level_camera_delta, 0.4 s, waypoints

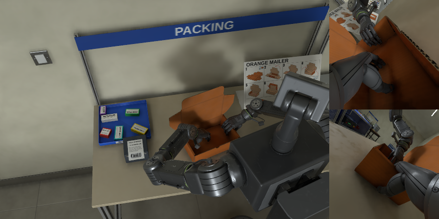R 281 1306 935, -32 94 -10, -87 -34 -37, 20, tips 13 26 104, 17 62 105, 3 55 105, -11 55 102, -24 74 91. L 130 1312 880, 0 100 1, -82 0 -58, 57, tips 12 -7 104, 18 -77 105, 3 -76 105, -11 -75 102, -23 -76 91. Base. Camera 1327, -4 76 65, 100 5 0

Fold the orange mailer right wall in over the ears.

R504512500496501499480t505536479i500478493m501488495r501494498l501493501 L498512498499500500499t501502501i500502500m500503501r500500500l500500500 B500500500
